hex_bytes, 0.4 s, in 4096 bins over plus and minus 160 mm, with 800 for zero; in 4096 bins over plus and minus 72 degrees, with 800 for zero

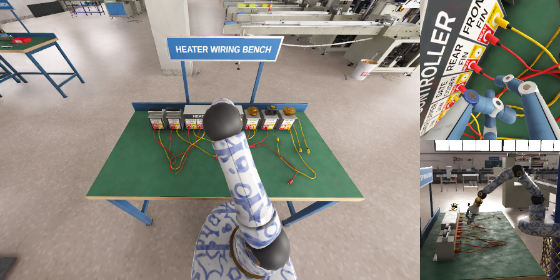R 91 630 639, 2 87 49, 1 49 -87, 26, tips 0 29 103, 15 9 147, -15 9 147. Base. Head 0 49. Camera 711, 0 75 66, 100 0 0

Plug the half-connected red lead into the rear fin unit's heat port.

800800800800800800D1280080080080080080080080080081341A7FF800800
